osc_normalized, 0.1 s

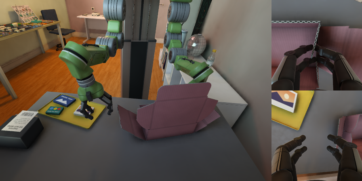R 545 -312 128, 0 21 -98, 1 98 21, 59, tips 19 -38 147, 18 38 147, -18 38 147, -18 -38 147. L 544 119 40, 0 0 -100, 2 100 0, 0, tips 18 -2 141, 18 -15 144, -18 -7 139, -18 7 139. Base. Camera 987 -275 541, -80 21 -57, 21 98 6

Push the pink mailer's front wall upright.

[0.000, 0.000, 0.000, 0.000, 0.000, 0.000, 0.06, 0.000, 0.000, 0.000, 0.000, 0.000, 0.000, 0.000, 0.000, 0.000, 0.000, 0.000, 0.000, 0.000, 0.000, 0.000, 0.000, 0.000, 0.000, 1.00, 0.000, 0.000, 0.000, 0.000, 0.000, 0.000, 0.000, 0.000, 0.000, 0.000, 0.000, 0.000, 0.000, 0.000, 0.000]
